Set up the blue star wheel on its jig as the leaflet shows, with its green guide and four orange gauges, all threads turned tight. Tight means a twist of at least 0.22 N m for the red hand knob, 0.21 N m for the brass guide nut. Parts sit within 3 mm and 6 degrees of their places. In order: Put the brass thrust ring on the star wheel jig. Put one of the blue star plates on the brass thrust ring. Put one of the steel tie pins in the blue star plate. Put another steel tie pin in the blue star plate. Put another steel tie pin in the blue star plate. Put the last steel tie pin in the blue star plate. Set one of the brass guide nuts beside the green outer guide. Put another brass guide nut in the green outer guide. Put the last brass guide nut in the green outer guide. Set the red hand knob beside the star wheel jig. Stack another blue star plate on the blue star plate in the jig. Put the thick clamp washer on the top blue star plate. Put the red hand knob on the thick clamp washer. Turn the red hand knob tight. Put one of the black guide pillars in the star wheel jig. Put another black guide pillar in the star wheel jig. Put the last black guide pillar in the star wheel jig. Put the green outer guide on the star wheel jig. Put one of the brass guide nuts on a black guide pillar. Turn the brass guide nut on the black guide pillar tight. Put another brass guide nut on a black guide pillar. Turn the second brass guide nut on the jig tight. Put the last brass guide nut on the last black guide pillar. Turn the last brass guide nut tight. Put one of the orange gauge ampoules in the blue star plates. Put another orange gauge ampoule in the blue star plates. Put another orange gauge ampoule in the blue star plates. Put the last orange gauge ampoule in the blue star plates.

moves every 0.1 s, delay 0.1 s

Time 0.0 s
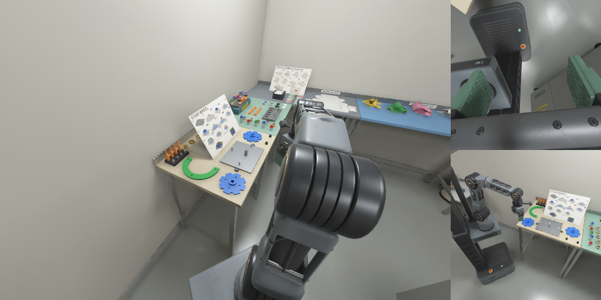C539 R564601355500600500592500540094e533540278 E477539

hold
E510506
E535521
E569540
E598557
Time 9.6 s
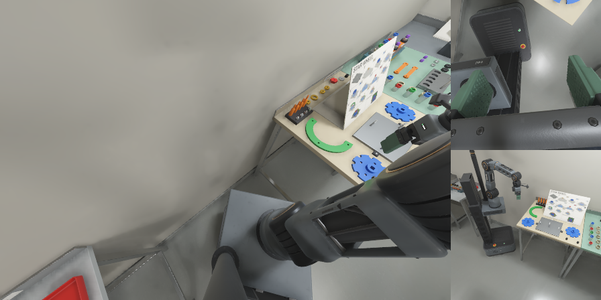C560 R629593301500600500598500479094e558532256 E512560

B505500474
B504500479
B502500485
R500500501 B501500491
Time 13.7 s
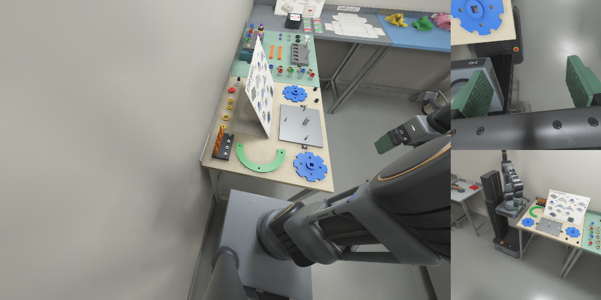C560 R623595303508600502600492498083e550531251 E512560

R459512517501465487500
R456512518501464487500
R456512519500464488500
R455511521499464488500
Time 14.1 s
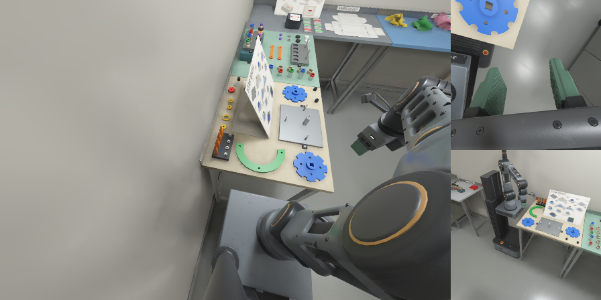C560 R606600310524596512585474546052e541533239 E512560

R455510521499464488500
R455509521499464488500
R454508522499465489500
R453508523499464489500
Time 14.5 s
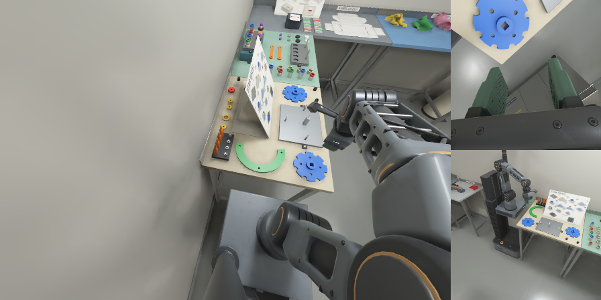C560 R586604319531592525544463582052e543534230 E512560

R452507523499464488500
R452507522499465488500
R451506522499466488500
R451506522499466487500
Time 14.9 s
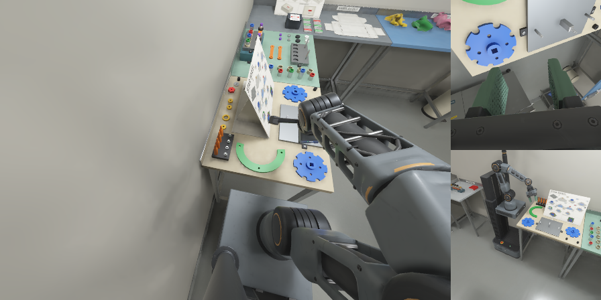C560 R566607328531587539491461592052e551534230 E512560

R450506523499466486500
R449507524499467486500
R449507525500467485500
R450507527501468483500
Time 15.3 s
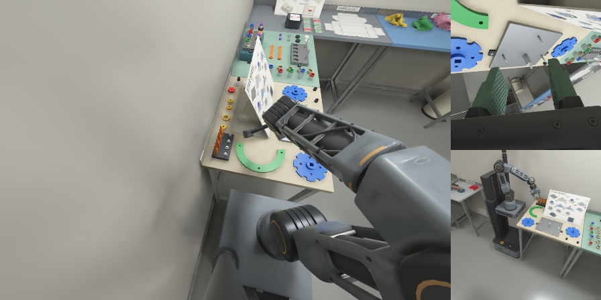C560 R545610338526581552441470575052e554532240 E512560

R451507528501470483500
R453509531501471482500
R455510534502472481500
R459513538503474481500
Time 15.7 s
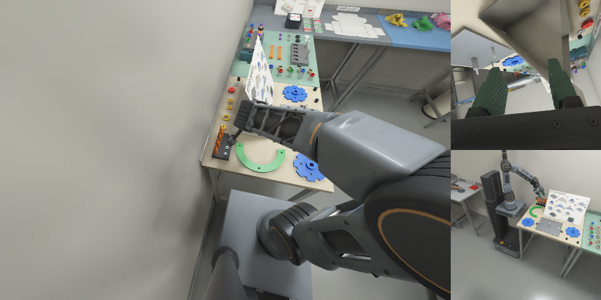C560 R525614349520574564409490541052e547531257 E512560

R464517541503477482500
R472522543501481485500
R479527544500485487500
R488533543499490492500
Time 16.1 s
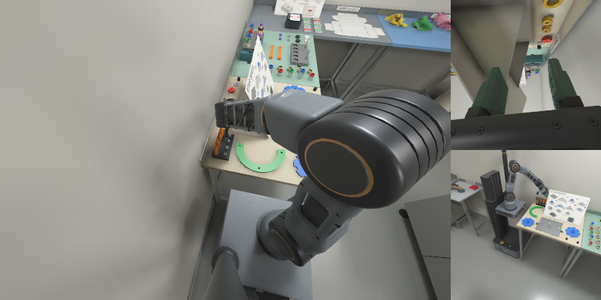C560 R510621366516569571401513510052e536536276 E512560

R493538541497493496500
R496541539496497501500
R497540535495500506500
R497536529495502510500
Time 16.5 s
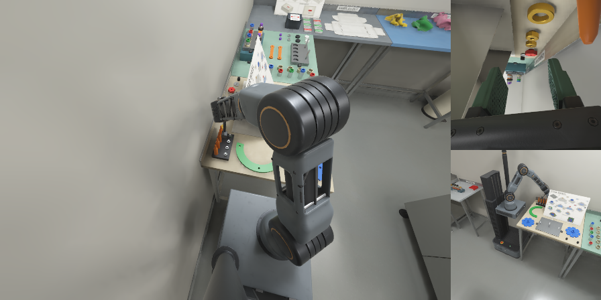C560 R506635380513571570402518500052e530544289 E512560

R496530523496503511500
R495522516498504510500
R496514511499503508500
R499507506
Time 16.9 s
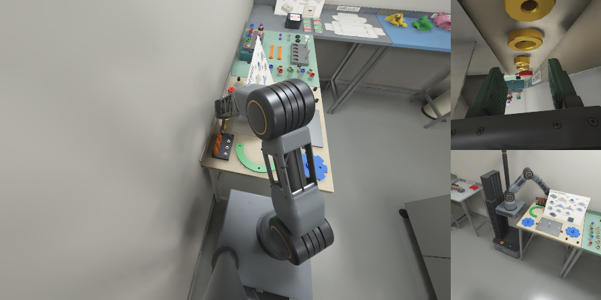C560 R504649390504576565400503503052e528554302 E512560

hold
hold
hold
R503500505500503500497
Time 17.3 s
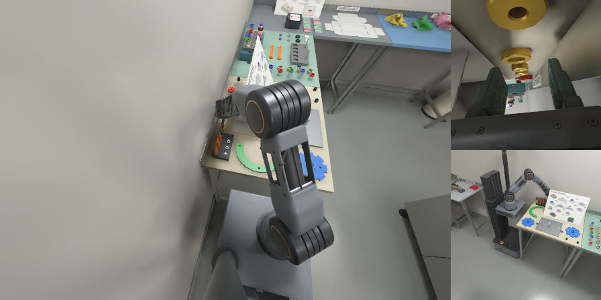C560 R504650391503576564400501504052e528554302 E512560

R506501509499505500500
R508506511499506500500
R508510511500505500500
R505514506500503500500
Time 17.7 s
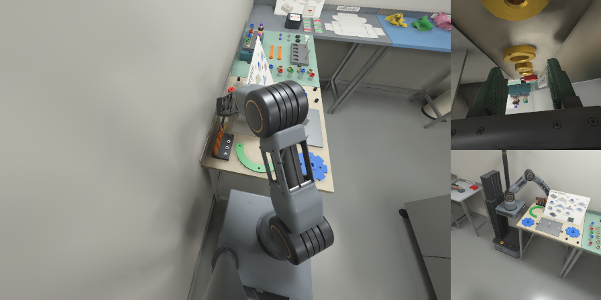C560 R506651394506577563400501509049e528556304 E512560

R502513502
R500508500
hold
hold
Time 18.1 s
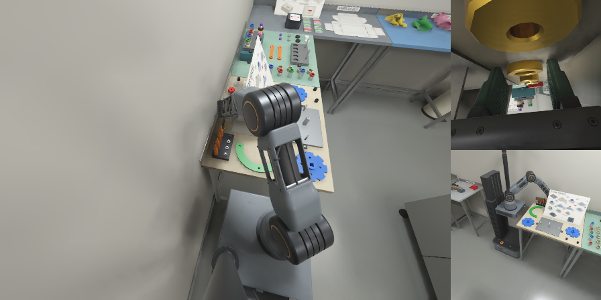C560 R507656396508577563401500512049e527560307 E512560

R500501500500500500460
R500501500500500500460
R500501500500500500460
hold
R500501500500500500460
